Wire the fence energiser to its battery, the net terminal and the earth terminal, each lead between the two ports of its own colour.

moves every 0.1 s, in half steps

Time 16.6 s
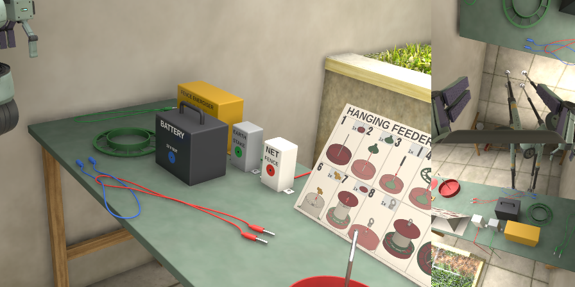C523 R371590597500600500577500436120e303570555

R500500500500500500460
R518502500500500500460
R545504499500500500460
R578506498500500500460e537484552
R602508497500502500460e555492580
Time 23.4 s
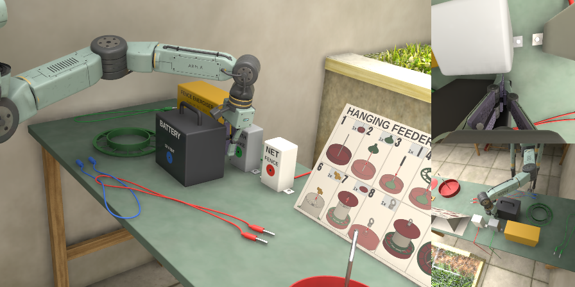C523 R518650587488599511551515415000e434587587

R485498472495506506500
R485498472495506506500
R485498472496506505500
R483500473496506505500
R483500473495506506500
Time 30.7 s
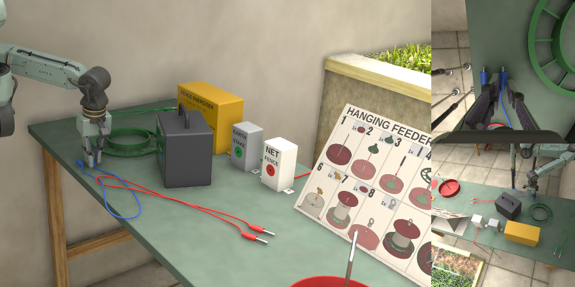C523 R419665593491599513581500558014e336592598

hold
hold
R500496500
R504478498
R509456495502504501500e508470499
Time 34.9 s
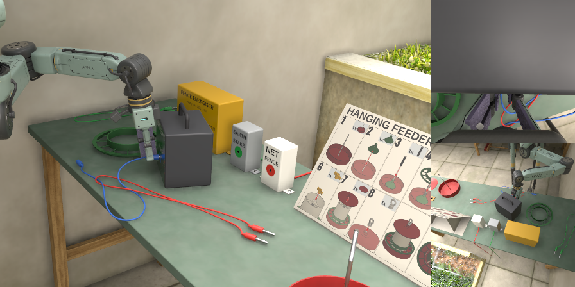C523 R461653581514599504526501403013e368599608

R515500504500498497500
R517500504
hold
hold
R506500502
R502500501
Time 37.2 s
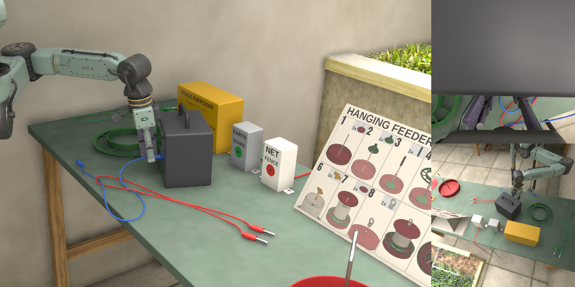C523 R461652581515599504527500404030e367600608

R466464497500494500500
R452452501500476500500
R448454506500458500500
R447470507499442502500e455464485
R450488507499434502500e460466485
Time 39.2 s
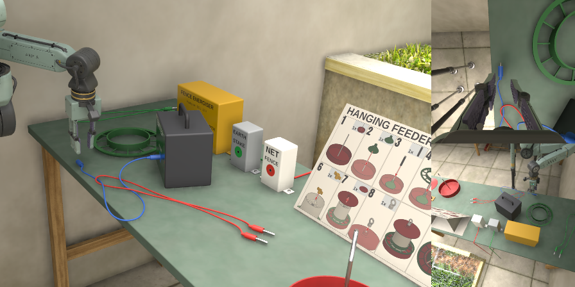C523 R413652587491599512581500559030e329583591

R486526501500498500500
R494514500
R497506500
hold
hold
hold
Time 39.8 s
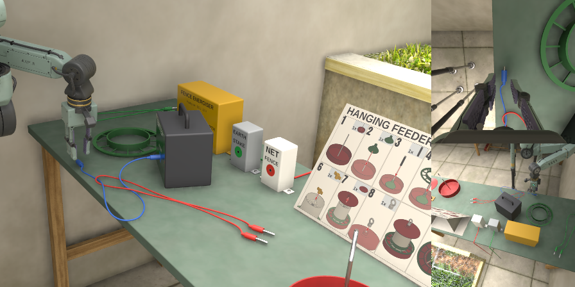C523 R410656587491599512580500560030e327586590

hold
hold
R502514501
R503526500500502503500
R503532500500504503500
R503530500
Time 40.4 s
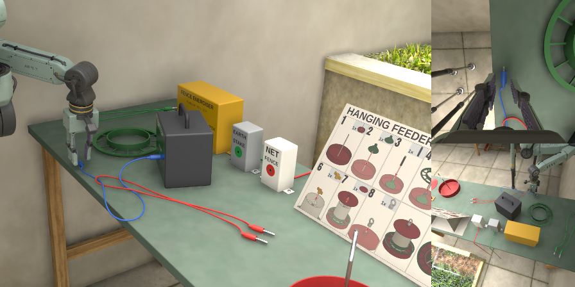C523 R411661588490599513581501559030e328587592

R500526500500502500500
R500520500
R500514500
R500508500501500498470
hold
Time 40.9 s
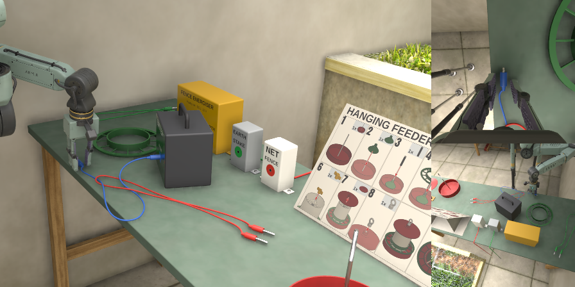C523 R411665588490599513581501558029e329590593

R500504500500500500500
hold
R502502501
hold
hold
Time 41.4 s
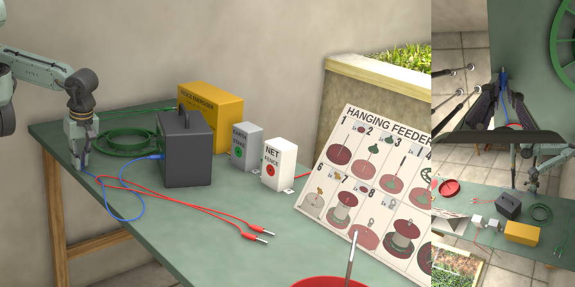C523 R411665587490599513581501558013e329590593

hold
R502498501
R503480503
R506456508500502500500e500474494
R519434521500508500500e510466498
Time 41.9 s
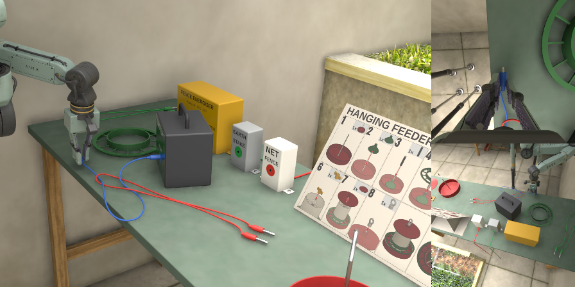C523 R412659589490599513582500557013e329588592

R534424537500520500500e520468504
R547426553500540500500e529480512
R560430566500558500500e534488518
R564450572500568500500e540500523
R569468576500570500500e545512527
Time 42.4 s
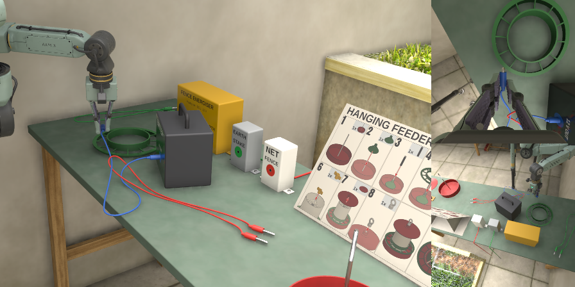C523 R426642604497599515599501515013e337583596

R571486580500572500500e546522529
R572500582501572498500e549528528
R572514582501572498500e552532528
R574520580501572498500e553534527
R572526579501570498500e556532524
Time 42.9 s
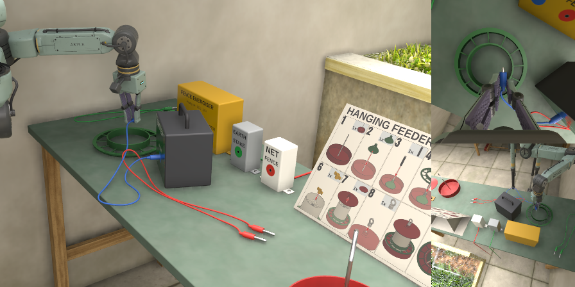C523 R444642624506599513590500457013e351590604

R572528579501568498500
R572530573504558498500
R565530565504544498500
R559528555503526500500e562518510
R551524545501510498500e557508506
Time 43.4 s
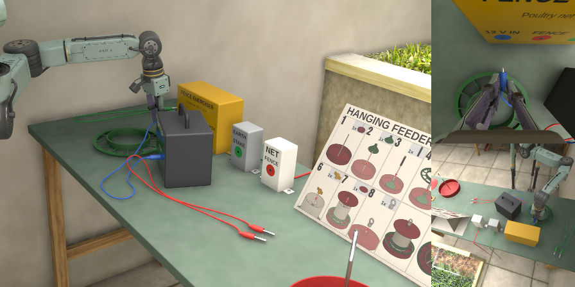C523 R463650643511599509561500421013e369598608

R537518534
R526514525
R515506513
R507504504
R502502501
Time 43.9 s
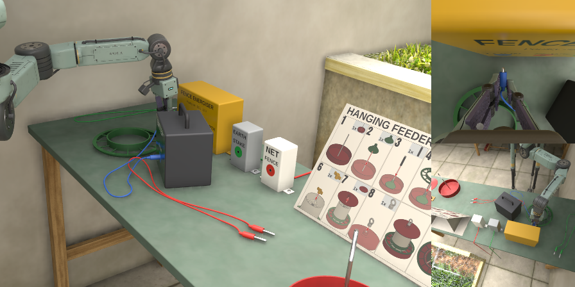C523 R468653647512599509561500421013e376599609

hold
hold
R500500500
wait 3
R505500504
R509500508
R512500510
R514500512
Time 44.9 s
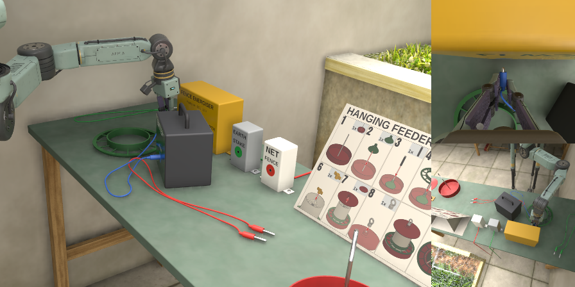C523 R469653649512599509561500421013e379599609

R512500510
R512500507
R510500506
R510500506
R509500508
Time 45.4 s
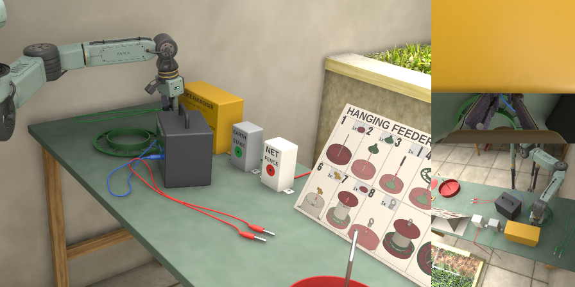C523 R472653651512599509561500421013e383600609

R511498509
R511500509
R512500510
R514500512
R515500513
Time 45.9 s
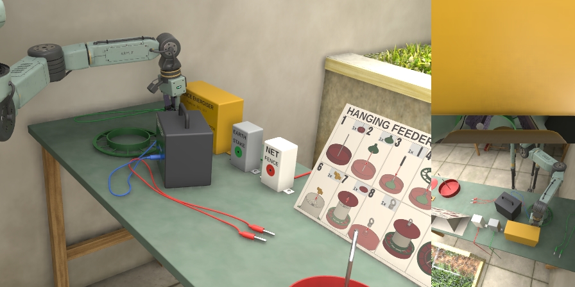C523 R474653652511599508561500421013e386600609

hold
hold
R506500505
R502500501
R498500499
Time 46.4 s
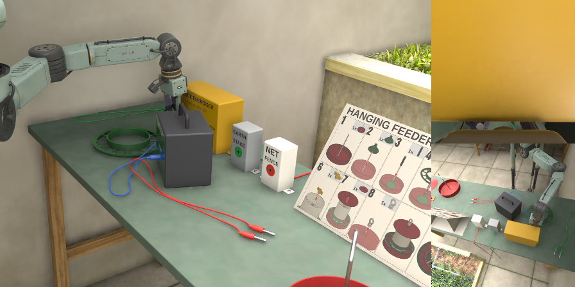C523 R474653652511599509561500421013e386600609

hold
R498500499
hold
hold
R498498499500500500517
hold
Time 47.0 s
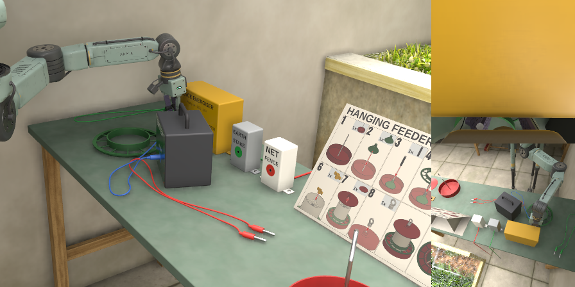C523 R474653652512599510561500421013e385600609

hold
hold
hold
hold
R496492492e494490500
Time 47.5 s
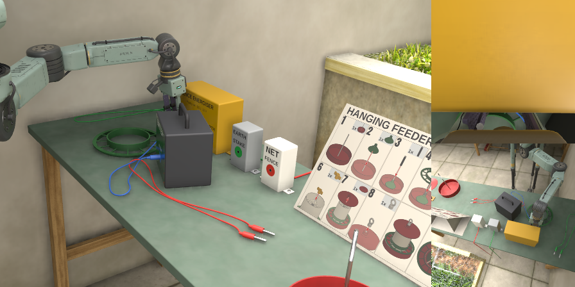C523 R474653652512599510561500421030e384600609

R487476478e479482500
R487454463500502500500e473470498
R498432449
R516416435500508500500
R529414425499514502500
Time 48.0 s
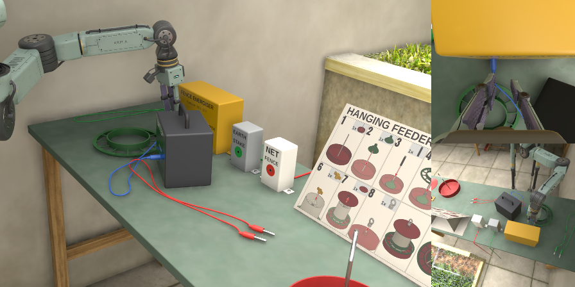C523 R473639641513599510559500419030e380592608

R541418417499520502500e529456490
R550422409499526502500e539456488
R553434406500532500500e542464488
R557448401498534499500e547474487
R561460397498534499500e556480487
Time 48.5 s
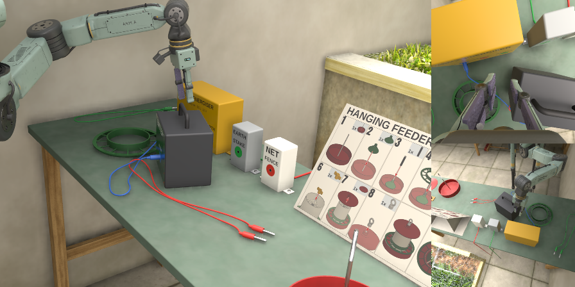C523 R485621620514599507540501409030e390582605

R562472395499534502500e560486485
R563486391500534500500e563496485
R563500391498534499500e564502483
R560512391498532499500e564504480
R560518388500534500500e566506477
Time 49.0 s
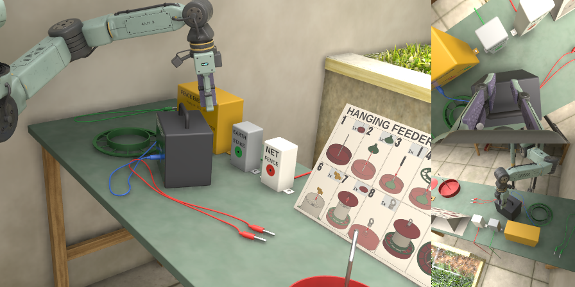C523 R503617588516599501507500400030e407581601

R556524387500534500500e567510476
R553530388498534499500e569518474
R550538388498534499500e566520472
R547542388498534499500e567520467
R543544390500534500500e564522465
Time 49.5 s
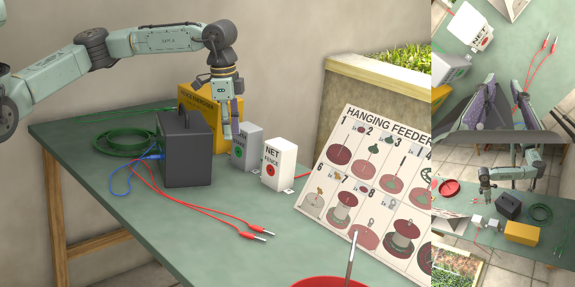C523 R517626558515599496476500403030e425585593

R540546393500534500500e565524460
R538552393498530499500e560524459
R536556395498526499500
R534560398498522499500
R529560412500514500500
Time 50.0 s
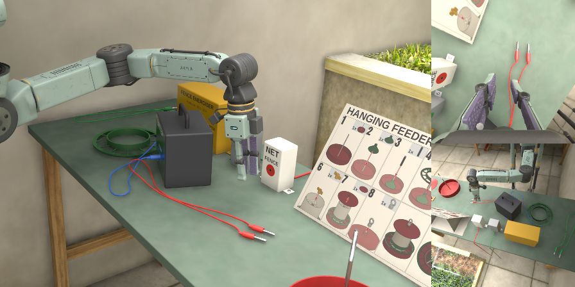C523 R527640530513599492451500413030e442592581

R524560428500508500500
R517554446e525522474
R511548465500500497500e517518483
R508538478e511516491
R505526488
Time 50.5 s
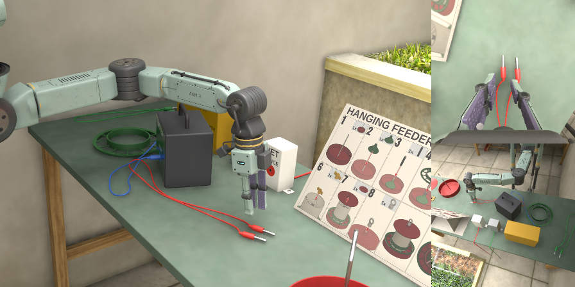C523 R531654517513599492448500414030e449598574

R502512494
R501504498
R500502500
hold
hold
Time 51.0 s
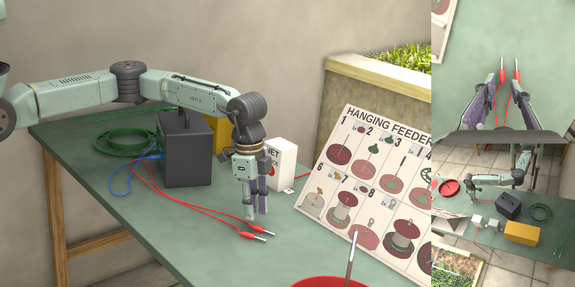C523 R531656516514599492448500414030e450599574

hold
hold
R502512501500500500503
R503526503
R505534504499498502500
R503532503
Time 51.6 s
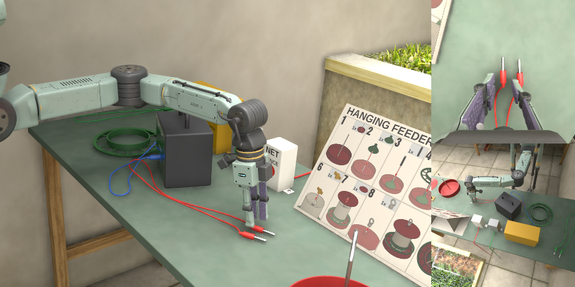C523 R532661517513599492449499414033e450602573

R500526503500498500500
R499520502
R502512501
R500508500500500500467
hold
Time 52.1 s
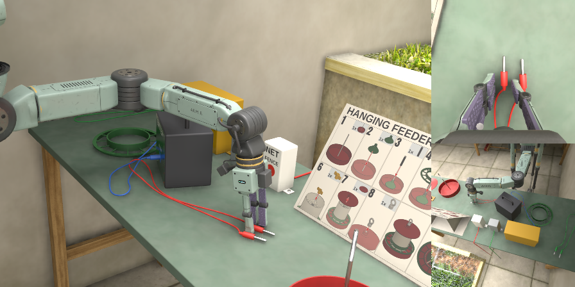C523 R532665517513599492450500414033e450604574

hold
hold
R500502497
hold
hold
